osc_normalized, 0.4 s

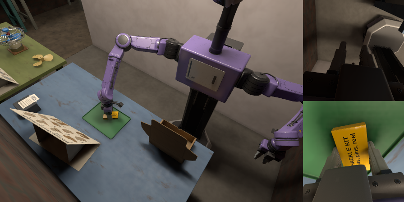R 475 -443 19, 0 0 -100, -79 -61 0, 54. L 290 440 173, 0 0 -100, 0 -100 0, 30. Base. Camera 895 175 1017, -53 -36 -77, -58 81 2

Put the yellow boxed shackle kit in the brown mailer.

[0.001, 0.001, 0.137, 0.000, 0.000, 0.000, 0.06, 0.000, 0.000, 0.000, 0.000, 0.000, 0.000, 0.36, 0.000, 0.000, 0.000]
